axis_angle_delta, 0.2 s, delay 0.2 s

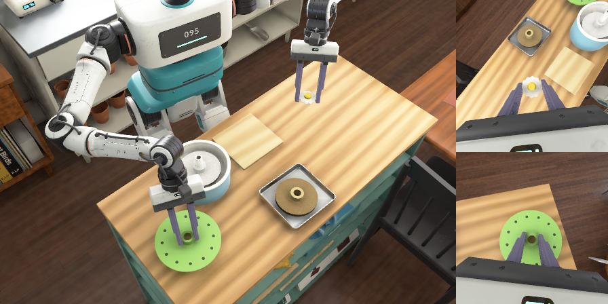R 625 -275 62, 41 -8 -91, -20 -98 0, 32. L 445 229 156, 34 -25 -91, -59 -81 0, 50. Base. Camera 1092 -428 1078, -51 30 -80, 50 86 0

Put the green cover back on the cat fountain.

right position: -2.4 1.8 8.3; rotation: 0.00 -0.01 1.00 4.8; gripper: 0.0
left position: 0.0 0.0 0.0; gripper: 4.0
base: 0.0 0.0 0.0
